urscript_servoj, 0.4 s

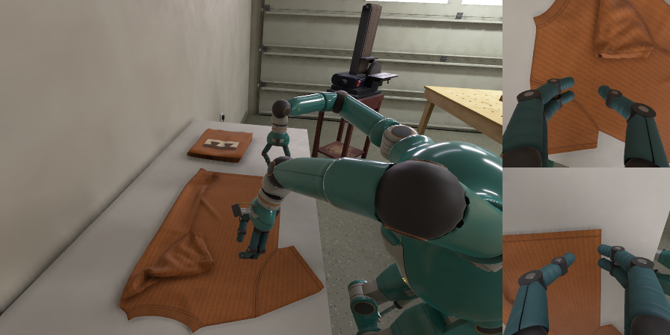R joints 107 88 -71 105 -80 89 42, 506 -325 91, 1 0 -100, -100 0 -1, 33, tips 0 -26 146, 12 24 147, -12 25 147. L joints 150 65 -120 112 -87 61 10, 558 174 109, 35 7 -93, 45 -89 10, 35, tips 0 27 145, 12 -25 146, -12 -25 146. Torso joints 366. Base. Camera 488 673 622, 10 -87 -49, -99 -14 4
servoj([1.8631, 1.5345, -1.2428, 1.8281, -1.3986, 1.5517, 0.7374]) # right
rq_move(187) # right
set_thumb([0.000, -0.026, 0.146]) # right
set_index([0.012, 0.024, 0.147]) # right
set_middle([-0.012, 0.025, 0.147]) # right
servoj([2.6183, 1.1378, -2.0913, 1.9465, -1.5214, 1.0651, 0.1757]) # left
rq_move(185) # left
set_thumb([0.000, 0.027, 0.145]) # left
set_index([0.012, -0.025, 0.146]) # left
set_middle([-0.012, -0.025, 0.146]) # left
set_torso([0.366])
set_base([0.000, 0.000, 0.0000])

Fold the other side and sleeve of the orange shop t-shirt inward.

servoj([1.8460, 1.5357, -1.2478, 1.8376, -1.4091, 1.5309, 0.7404]) # right
rq_move(185) # right
set_index([0.012, 0.025, 0.147]) # right
servoj([2.5934, 1.1874, -2.0222, 2.0424, -1.4821, 1.1529, 0.4383]) # left
